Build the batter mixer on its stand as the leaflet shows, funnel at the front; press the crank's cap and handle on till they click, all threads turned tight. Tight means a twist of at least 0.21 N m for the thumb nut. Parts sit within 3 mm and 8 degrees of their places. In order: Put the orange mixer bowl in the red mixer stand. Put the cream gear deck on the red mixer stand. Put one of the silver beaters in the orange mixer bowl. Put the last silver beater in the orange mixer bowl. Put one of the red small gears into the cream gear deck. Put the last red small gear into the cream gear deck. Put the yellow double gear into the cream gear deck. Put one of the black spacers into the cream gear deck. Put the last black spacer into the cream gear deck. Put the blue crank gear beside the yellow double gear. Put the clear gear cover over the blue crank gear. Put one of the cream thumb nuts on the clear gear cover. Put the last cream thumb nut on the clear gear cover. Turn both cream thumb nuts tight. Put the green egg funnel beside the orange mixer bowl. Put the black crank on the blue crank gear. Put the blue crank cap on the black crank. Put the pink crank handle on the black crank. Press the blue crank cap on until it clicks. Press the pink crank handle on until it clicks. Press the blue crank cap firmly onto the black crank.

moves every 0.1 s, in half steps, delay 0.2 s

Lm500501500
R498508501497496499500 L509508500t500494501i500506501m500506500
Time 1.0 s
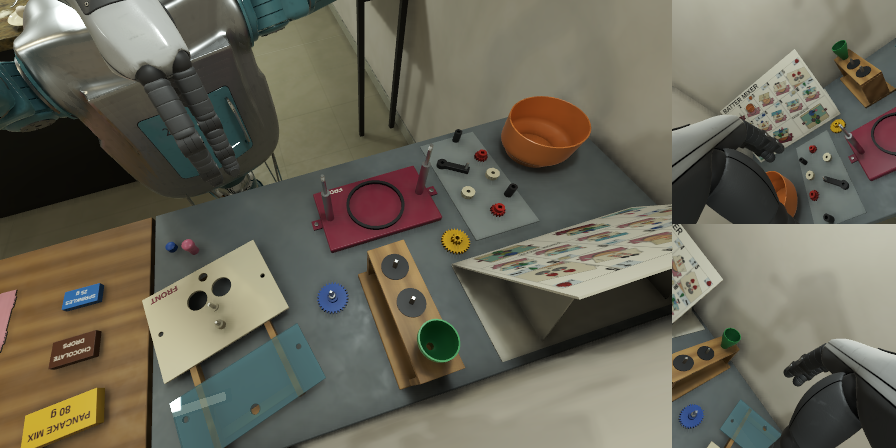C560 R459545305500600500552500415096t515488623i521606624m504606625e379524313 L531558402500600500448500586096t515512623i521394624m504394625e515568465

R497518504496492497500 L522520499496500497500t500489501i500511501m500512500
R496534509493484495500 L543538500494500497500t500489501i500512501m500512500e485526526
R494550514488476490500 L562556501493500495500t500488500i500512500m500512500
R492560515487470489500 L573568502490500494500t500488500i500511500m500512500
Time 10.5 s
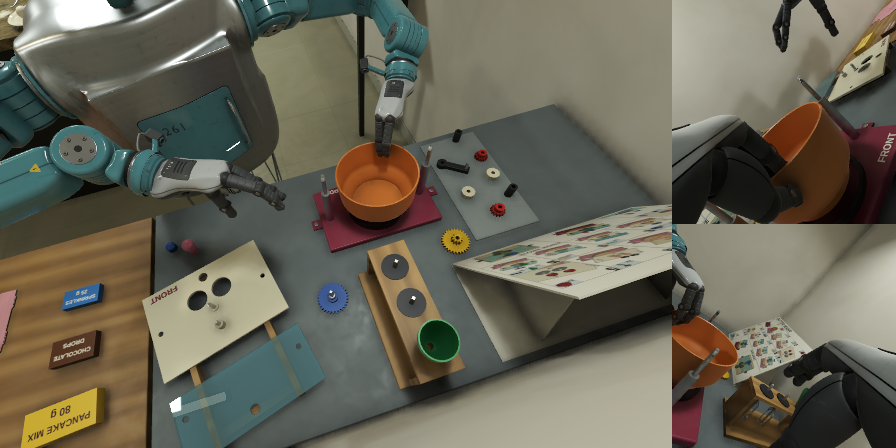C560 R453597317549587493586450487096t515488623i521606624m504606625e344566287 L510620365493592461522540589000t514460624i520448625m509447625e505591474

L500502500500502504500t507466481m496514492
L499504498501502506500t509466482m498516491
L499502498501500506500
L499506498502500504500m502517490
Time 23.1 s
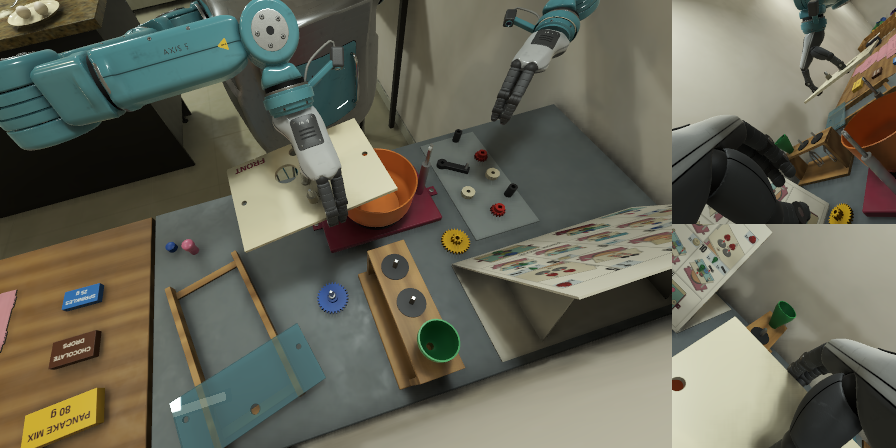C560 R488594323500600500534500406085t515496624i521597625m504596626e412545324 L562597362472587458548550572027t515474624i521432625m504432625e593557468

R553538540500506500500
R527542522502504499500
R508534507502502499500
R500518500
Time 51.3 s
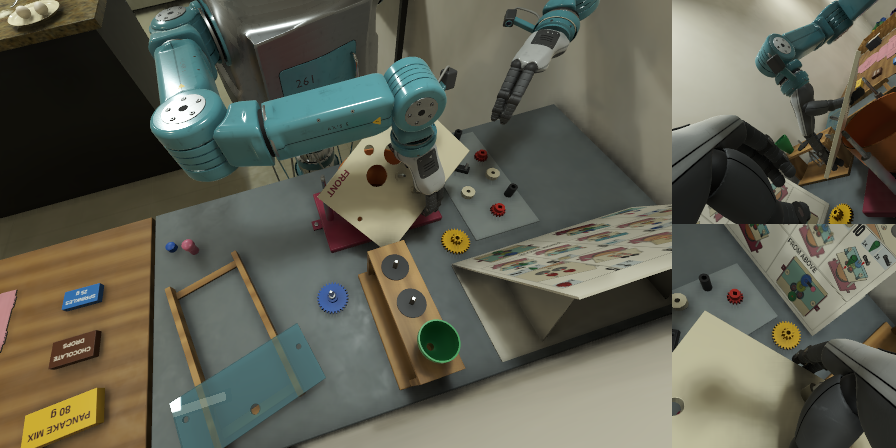C560 R522615342483583554548554431096t508464607i523622616m504619623e445566324 L562597362472586458548550572027t515474624i521432625m504432625e593557468

Rt498500499i499488505m500494500
Rt497500499i499489505m500497500
Ri499491504m500502500
Ri499491503m500504500
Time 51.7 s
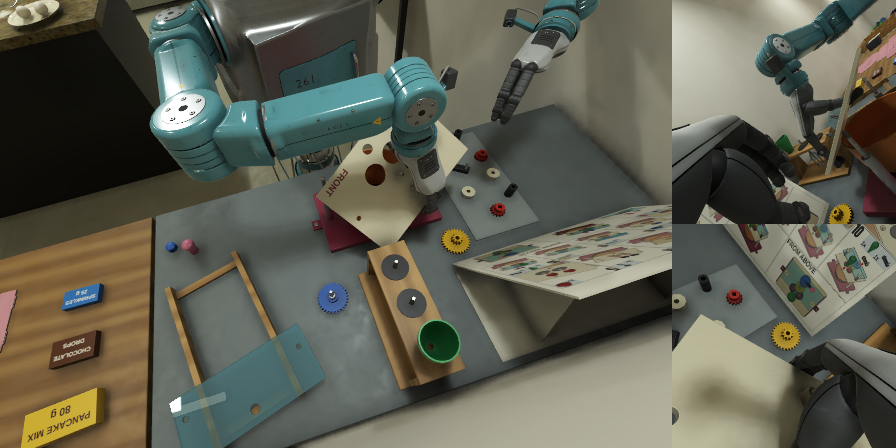C560 R522614342484583554548554431096t505464606i522611622m504613624e445565324 L562597362472586458548550572027t515474624i521432625m504432625e593557468

Ri499489504
Rt506513512i500497501m500489502
Rt511528519m500485502
hold
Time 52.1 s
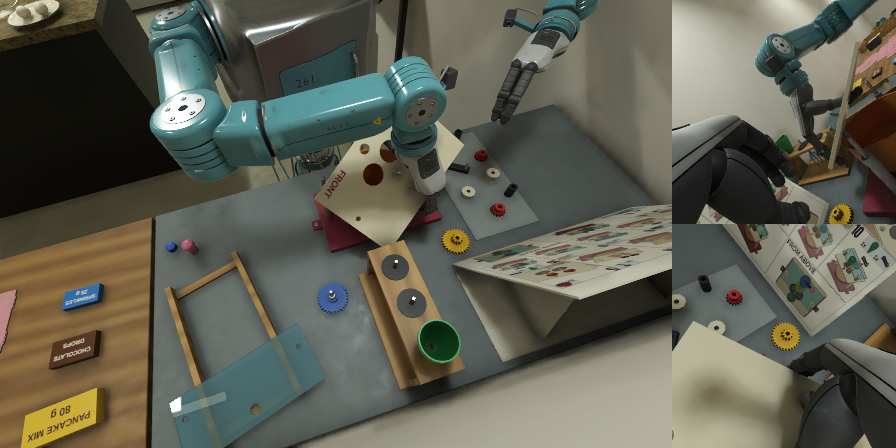C560 R522614342484583554548554431096t505467609i522607624m504613624e445565324 L562597362472587458548550572027t515474624i521432625m504432625e593557468

Rt506512506m500495500
Rt502507503i499496502m500501500
Rt500520506i499485505m500495501
Rt500536507i499475506m500488501
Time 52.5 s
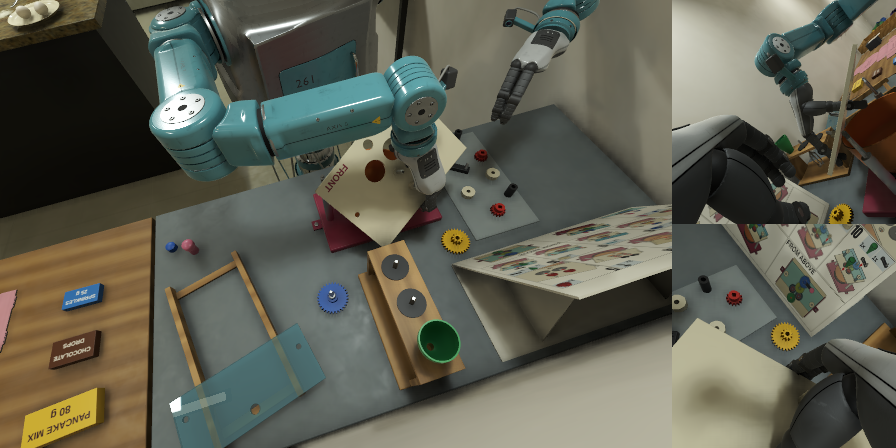C560 R522614342484583554549554431096t514483621i522609623m504603625e445565324 L562597362472587458548550572027t515474624i521432625m504432625e593557468

Rt500546504i499466506m500482500
hold
Rt502540503m500481500
R495510507m500480500
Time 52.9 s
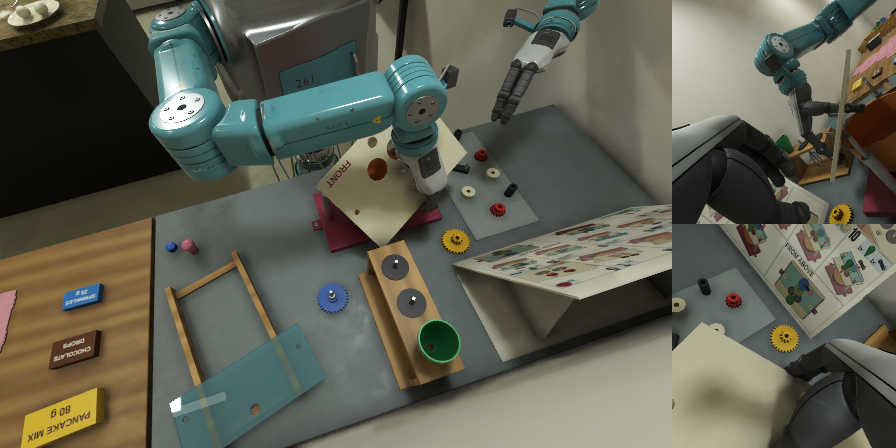C560 R523613341485583554549554431091t512496625i523603625m504603626e445565324 L563597362472587458548550572027t515474624i521432625m504432625e593557468

hold
R497512506
hold
R496512505
Re503496501
R496512505
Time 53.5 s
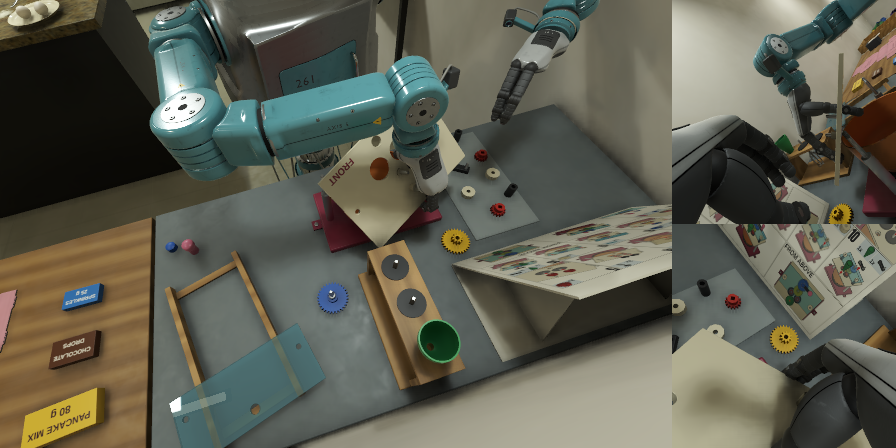C560 R523614341485583554549554431091t512496625i523602626m504602626e445565324 L562597362472586458548550572027t515474624i521432625m504432625e593557468

R496512505
hold
R497514506
hold
R497512506
